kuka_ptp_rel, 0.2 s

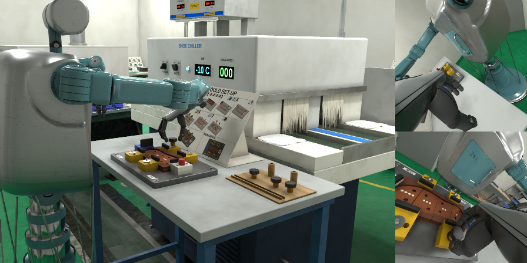R joints 90 7 -85 54 116 -100 -107, 482 -39 84, 0 1 -100, -91 41 1, 38, tips 15 20 124, 24 73 125, 6 74 125. L joints 88 90 -77 122 127 -80 -71, 315 321 152, 0 0 -100, 18 98 0, 64, tips 15 -7 124, 21 -87 126, 4 -86 125. Torso joints 293. Base. Camera -230 -1279 442, 54 81 -23, 83 -55 1

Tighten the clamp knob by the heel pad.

R: PTP_REL {A1 2.75, A2 -8.83, A3 -5.70, A4 -9.86, A5 -3.05, A6 -10.12, A7 -23.16}
R: GRIP(27.6)
R: SET_thumb({thumb_x 0.0, thumb_y 1.0, thumb_z 0.0})
R: SET_index({index_x 0.0, index_y -2.0, index_z 0.0})
R: SET_middle({middle_x 0.0, middle_y -7.2, middle_z 0.0})
L: PTP_REL {A1 0.24, A2 0.02, A3 0.23, A4 0.05, A5 0.17, A6 -0.25, A7 0.23}
L: GRIP(64.6)
SET_torso({t1 -1.9})
